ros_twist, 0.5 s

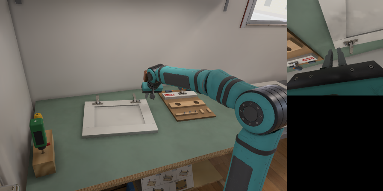R 767 -13 908, 46 -12 -88, 26 97 0, 16. Base. Camera -115 524 1512, 75 -43 -50, -45 -89 8

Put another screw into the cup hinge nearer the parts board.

twist: {linear: {x: -0.168, y: -0.158, z: 0.001}, angular: {x: 0.00, y: 0.00, z: 0.00}}
gripper: {position: 0.024}
cmd_vel: {linear: {x: 0.000, y: 0.000}, angular: {z: 0.000}}
